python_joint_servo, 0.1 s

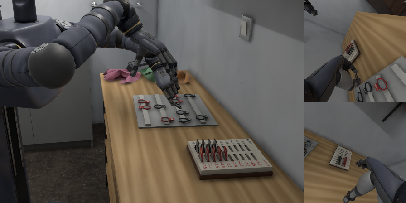R joints 107 40 -76 116 -104 97 -107, 495 -118 314, 0 0 -100, 100 0 0, 96, tips 15 -12 123, 21 106 124, 4 106 125, -13 107 122, -28 104 102. L joints 70 56 -74 117 65 -53 -14, 534 154 115, 39 12 -91, -35 94 -2, 8, tips 15 -31 124, 16 -64 125, 7 -45 65, -10 -42 57, -22 -41 52. Torso joints 638. Base. Camera 614 -1051 627, -12 91 -39, 99 14 3
right.servo_j([1.861, 0.703, -1.335, 2.022, -1.813, 1.688, -1.870])
right.gripper.move(0.096)
right.move_thumb(0.015, -0.012, 0.123)
right.move_index(0.021, 0.106, 0.124)
right.move_middle(0.004, 0.106, 0.125)
right.move_ring(-0.013, 0.107, 0.122)
right.move_little(-0.028, 0.104, 0.102)
left.servo_j([1.225, 0.978, -1.287, 2.050, 1.128, -0.920, -0.238])
left.gripper.move(0.008)
left.move_thumb(0.015, -0.031, 0.124)
left.move_index(0.016, -0.064, 0.125)
left.move_middle(0.007, -0.045, 0.065)
left.move_ring(-0.010, -0.042, 0.057)
left.move_little(-0.022, -0.041, 0.052)
torso.move(0.638)
base.move(0.000, 0.000, 0.000)

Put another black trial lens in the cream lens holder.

right.servo_j([1.862, 0.706, -1.334, 2.025, -1.812, 1.688, -1.869])
left.servo_j([1.225, 0.977, -1.287, 2.050, 1.126, -0.921, -0.237])
left.gripper.move(0.000)
left.move_thumb(0.015, -0.039, 0.123)
left.move_index(0.016, -0.058, 0.124)
left.move_middle(0.007, -0.044, 0.066)
left.move_ring(-0.010, -0.042, 0.058)
left.move_little(-0.022, -0.042, 0.052)
base.move(0.000, 0.000, -0.100)
